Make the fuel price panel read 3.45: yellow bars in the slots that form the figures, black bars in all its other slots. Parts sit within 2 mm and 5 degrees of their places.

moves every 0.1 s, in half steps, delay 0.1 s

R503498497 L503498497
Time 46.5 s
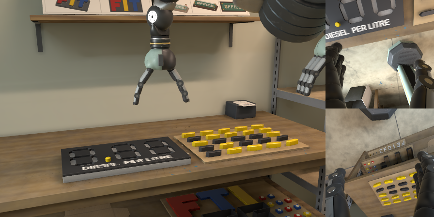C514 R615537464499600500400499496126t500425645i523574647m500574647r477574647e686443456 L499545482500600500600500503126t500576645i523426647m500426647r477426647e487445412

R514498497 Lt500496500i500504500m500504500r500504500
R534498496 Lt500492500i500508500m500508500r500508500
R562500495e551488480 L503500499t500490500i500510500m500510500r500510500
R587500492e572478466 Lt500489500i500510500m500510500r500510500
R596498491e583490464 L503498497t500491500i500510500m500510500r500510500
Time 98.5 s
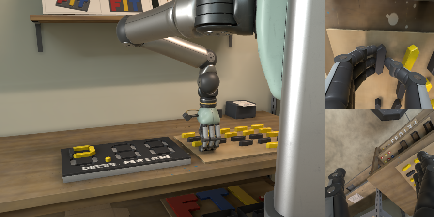C514 R647537488500600500404499528126t500425645i523574647m500574647r477574647e706442447 L540596522500600500472500596012t500516644i523487647m500486646r477486646e476496501

L472452488500520500500i500506498
L447460479500530502500
L422472471500536500500
L405480465500538500500
L402490463500536500500
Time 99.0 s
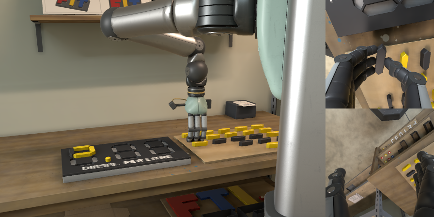C514 R647537488499600500404499528126t500425645i523574647m500574647r477574647e706442447 L523587517500600501499499600012t500516644i523487647m500486646r477486646e462491487

L402496463500536500500
L400498462500536502500
L399498464500536502500
L400498462500538500500e468492399
L400498462500538500500e475494398
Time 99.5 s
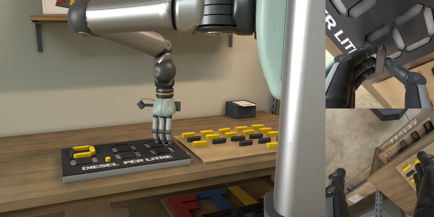C514 R647537488499600500404499528126t500425645i523574647m500574647r477574647e706442447 L496587507500600501532499595012t500516644i523487647m500486646r477486646e449488459

L400498462500538500500e482496404
L400498462500536500500e488494414
L401498465500536502500e492492423
L401498465500538502500e497490430
L402498463500538500500e503490439
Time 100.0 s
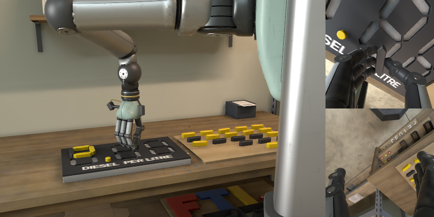C514 R647537488500600500404499528126t500425645i523574647m500574647r477574647e706442447 L468587498500600501563500578012t500516644i523487647m500486646r477486646e446486435

L402498463500536500500e503488446
L402498463500536500500e505488458
L401498465500536500500e504488464
L400498462500538502500e504488472
L405498465500538502500
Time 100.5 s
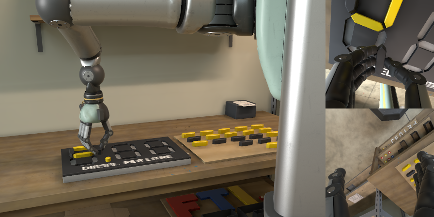C514 R647537488500600500404499528126t500425645i523574647m500574647r477574647e706442447 L441587488500600500585500552012t500516644i523487647m500486646r477486646e447483423

L424498472500534500500
L449498479500528500500e501478504
L476498489502518500500
L493496496
hold
